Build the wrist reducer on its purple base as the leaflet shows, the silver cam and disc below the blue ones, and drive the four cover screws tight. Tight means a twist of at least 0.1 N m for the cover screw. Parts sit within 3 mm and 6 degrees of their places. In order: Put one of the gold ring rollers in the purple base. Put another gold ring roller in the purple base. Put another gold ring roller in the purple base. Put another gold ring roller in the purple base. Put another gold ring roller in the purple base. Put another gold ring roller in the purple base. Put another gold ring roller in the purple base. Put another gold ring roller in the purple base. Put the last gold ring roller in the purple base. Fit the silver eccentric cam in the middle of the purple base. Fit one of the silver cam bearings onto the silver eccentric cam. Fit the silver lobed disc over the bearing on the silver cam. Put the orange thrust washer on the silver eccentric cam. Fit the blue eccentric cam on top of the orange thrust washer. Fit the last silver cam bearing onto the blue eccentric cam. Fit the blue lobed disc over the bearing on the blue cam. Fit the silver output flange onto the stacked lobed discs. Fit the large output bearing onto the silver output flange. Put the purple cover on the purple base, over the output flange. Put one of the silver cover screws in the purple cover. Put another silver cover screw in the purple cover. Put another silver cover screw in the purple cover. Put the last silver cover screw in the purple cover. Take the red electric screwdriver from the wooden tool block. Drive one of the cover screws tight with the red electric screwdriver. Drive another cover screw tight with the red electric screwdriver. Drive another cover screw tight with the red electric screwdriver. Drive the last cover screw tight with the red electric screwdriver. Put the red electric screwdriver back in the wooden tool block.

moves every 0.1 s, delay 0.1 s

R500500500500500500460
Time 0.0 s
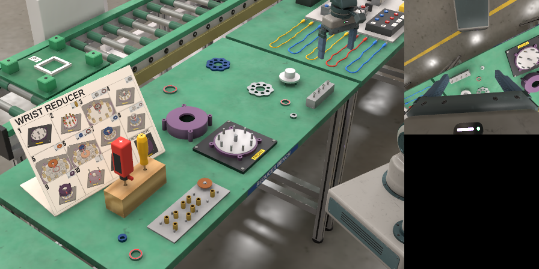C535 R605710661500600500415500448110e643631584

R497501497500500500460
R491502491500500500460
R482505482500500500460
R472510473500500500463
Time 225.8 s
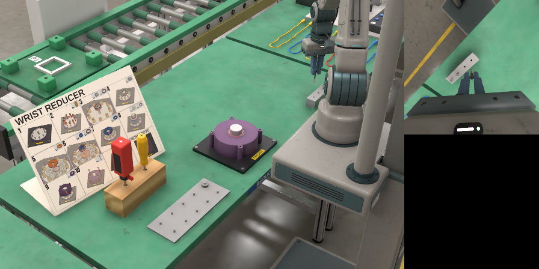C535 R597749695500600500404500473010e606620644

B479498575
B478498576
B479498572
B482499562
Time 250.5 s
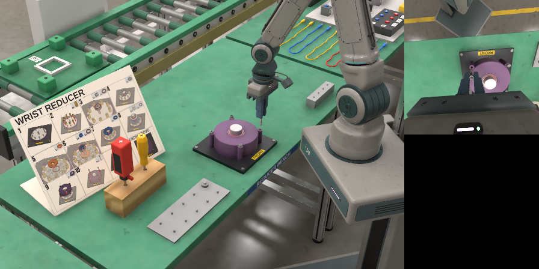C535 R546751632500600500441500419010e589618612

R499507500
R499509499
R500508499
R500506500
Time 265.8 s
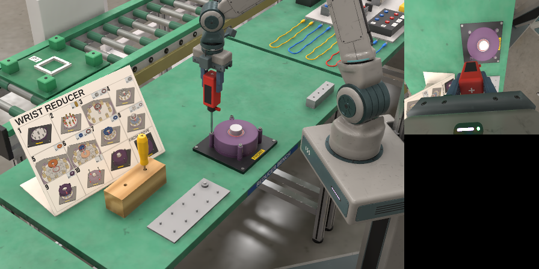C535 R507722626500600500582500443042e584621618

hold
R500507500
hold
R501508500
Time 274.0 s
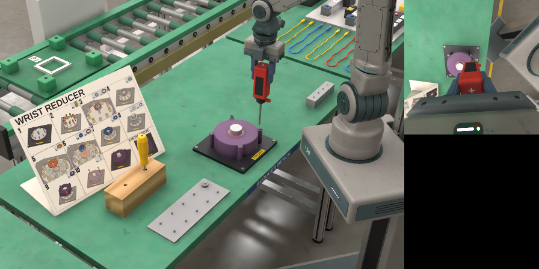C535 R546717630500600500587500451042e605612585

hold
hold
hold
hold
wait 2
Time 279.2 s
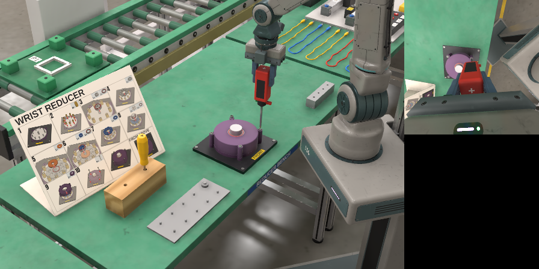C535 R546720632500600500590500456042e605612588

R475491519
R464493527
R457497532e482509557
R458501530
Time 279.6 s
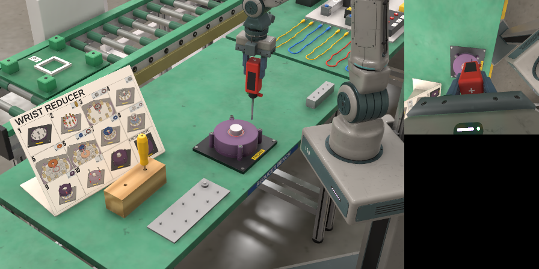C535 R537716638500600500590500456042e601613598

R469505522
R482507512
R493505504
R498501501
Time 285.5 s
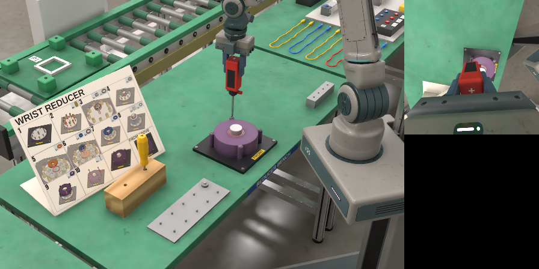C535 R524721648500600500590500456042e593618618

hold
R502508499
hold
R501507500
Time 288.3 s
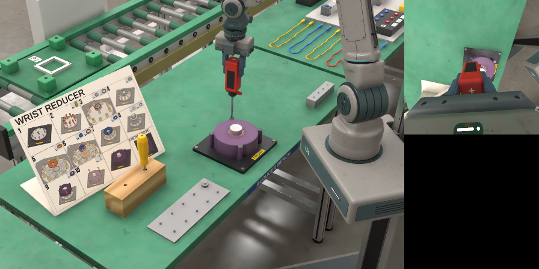C535 R524722648499600500591501459042e594618618

R499485498
R498483493
R495480481
R491477467500501500500
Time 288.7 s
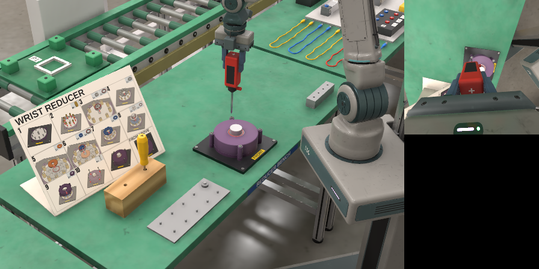C535 R523717647499600500592501460042e595617615

R486478456500502500500
R484482451500503500500
R481485451500503500500
R478487451499503500500
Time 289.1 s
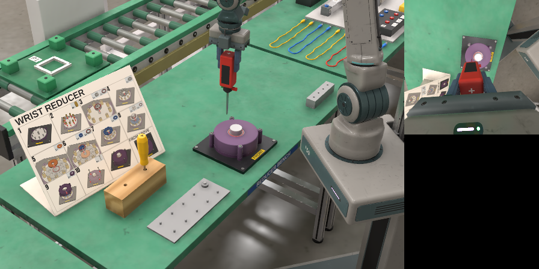C535 R519708631499600501591501458042e596615605

R476489452499502500500
R474491453500502500500
R471492454500503500500
R468494455500503500500e473509513
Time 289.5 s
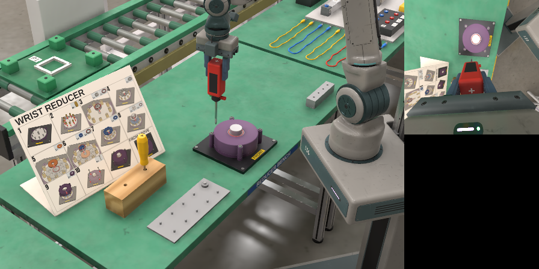C535 R509704611499600500589501455042e592615603

R466496457499503500500
R464497459499503500500
R462498461500503500500
R460499462500503500500
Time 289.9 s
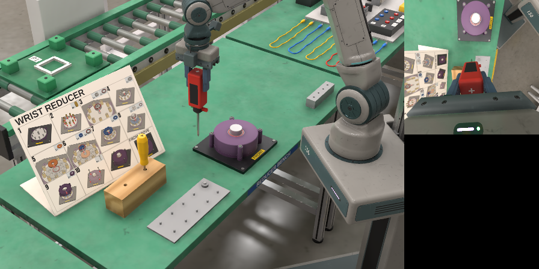C535 R495702592500600500587500451042e579620608

R458501465500503501500
R456502468500502501500
R455503469500502501500
R453505471500503500500
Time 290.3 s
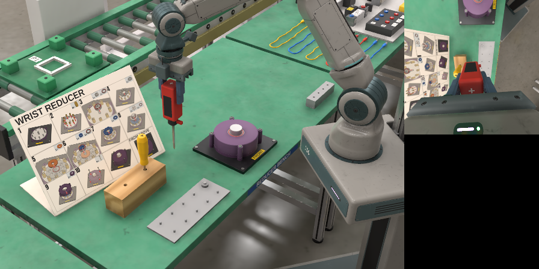C535 R478702577500600500585500447042e560629606

R452508474499503500500
R452511477499502501500
R455514481500502501500
R460517484500502501500
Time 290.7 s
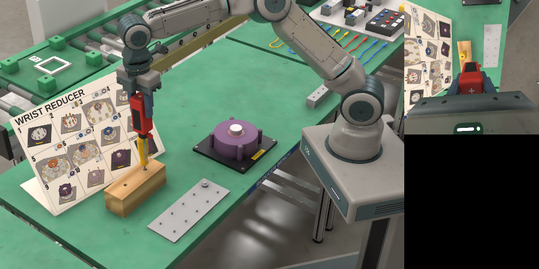C535 R458705566500600500583499444042e540644598

R472517489
R484515495500501500500
R495507499
hold
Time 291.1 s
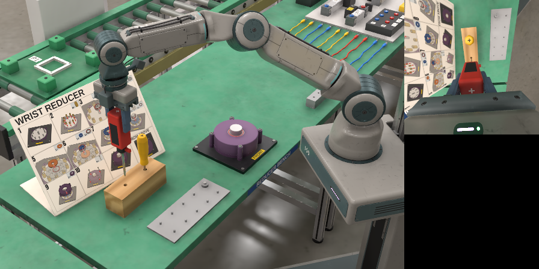C535 R446713561500600500582500442042e529658590

R500498501
hold
hold
hold
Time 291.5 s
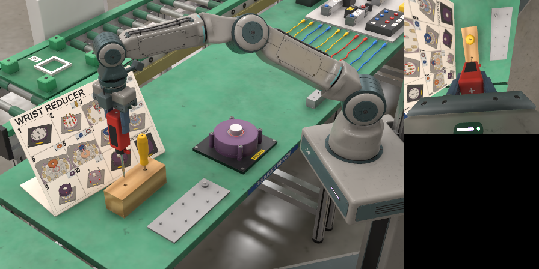C535 R446713561500600500581500442042e529658589

R501503499
R501507499e500502506
R501513499e499503507
R501516500e499502504
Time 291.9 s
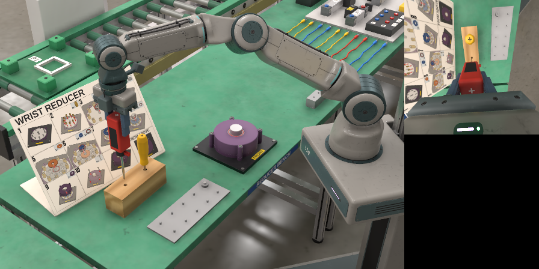C535 R446715561500600500581500442042e529659590

R501514500e500501503
R501509499
R500504500
hold
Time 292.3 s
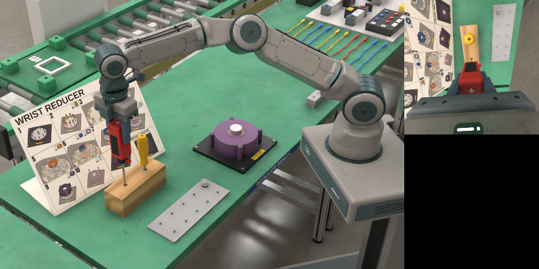C535 R446721561500600500581500442042e528660592

R501499500
hold
hold
hold
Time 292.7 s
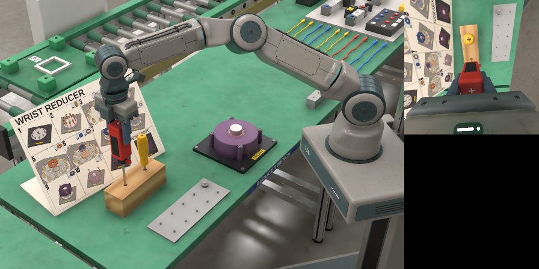C535 R446721561500600500581500442042e528660592

R500503500
R500508500
R500515500
R500519500
R501522500
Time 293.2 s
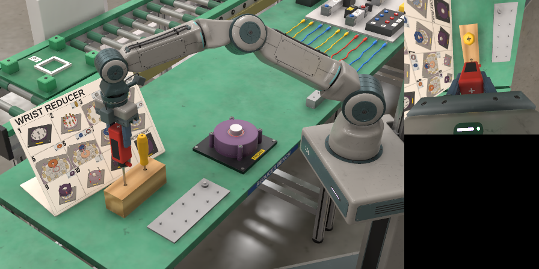C535 R446725561500600500581500442042e528660592

R501522500
R501518500
R500511500
R500505500
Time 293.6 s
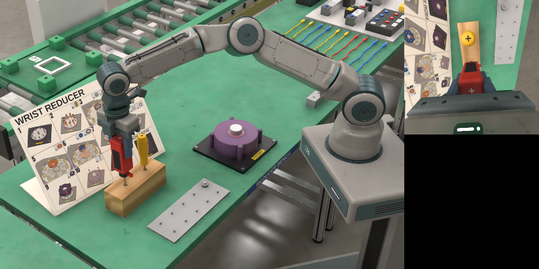C535 R446734561500600500581500442042e527662593

R500501500500500500524
hold
hold
hold
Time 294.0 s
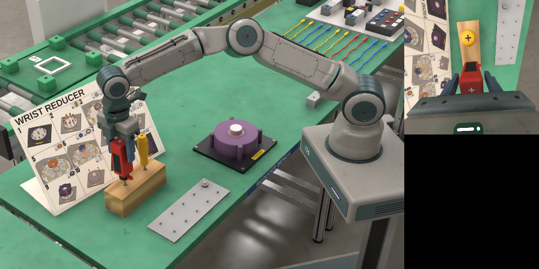C535 R446736561500600500581500442066e526663593

hold
R501497500
R501493500
R500486500
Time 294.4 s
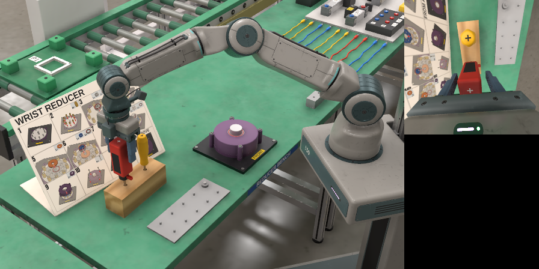C535 R446735561500600500581500442066e526663593

R499480500
R500475500
R500472500
R500470500
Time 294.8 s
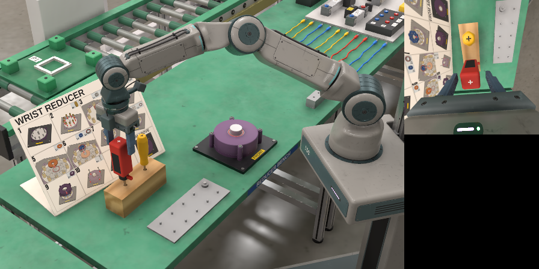C535 R446728561500600500581500442066e528661592

R500470500
R500473500
R500478500
R500484500
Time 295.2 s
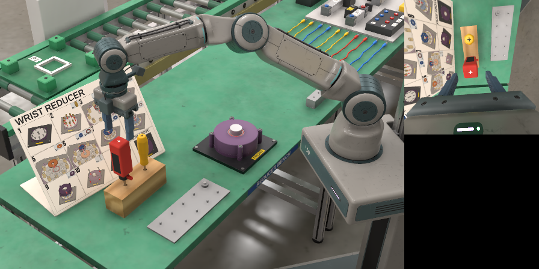C535 R446715561500600500581500442066e529658590

R500490500
R500495500
hold
hold
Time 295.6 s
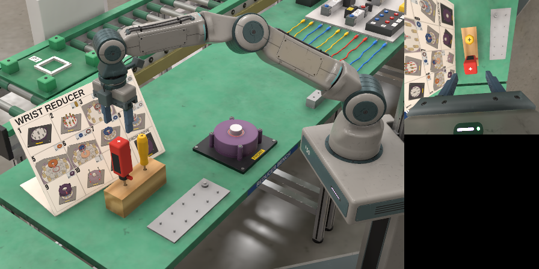C535 R446711561500600500581500442066e529658589

hold
hold
hold
hold
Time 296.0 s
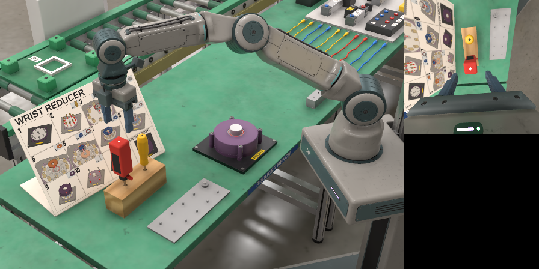C535 R446711561500600500581500442066e529658589

hold
hold
hold
hold
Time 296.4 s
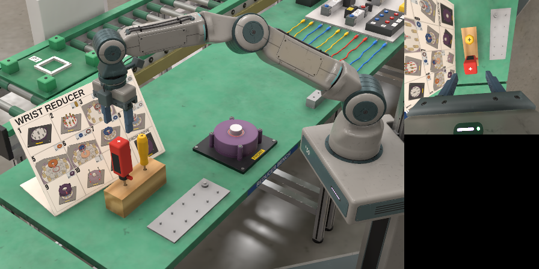C535 R446711561500600500581500442066e529658589

done
